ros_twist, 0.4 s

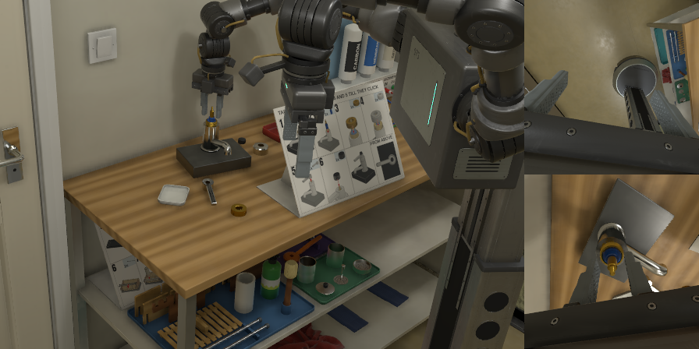R 534 -554 980, -1 0 -100, -89 45 1, 34. L 481 411 1371, 0 0 -100, 0 -100 0, 110. Base. Camera 693 1381 1890, -14 -86 -50, -99 12 8

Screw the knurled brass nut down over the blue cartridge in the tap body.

right_twist: {linear: {x: 0.002, y: 0.001, z: 0.092}, angular: {x: 0.00, y: 0.00, z: 0.00}}
right_gripper: {position: 0.060}
left_twist: {linear: {x: 0.000, y: 0.000, z: 0.000}, angular: {x: 0.00, y: 0.00, z: 0.00}}
left_gripper: {position: 0.110}
cmd_vel: {linear: {x: 0.000, y: 0.000}, angular: {z: 0.000}}
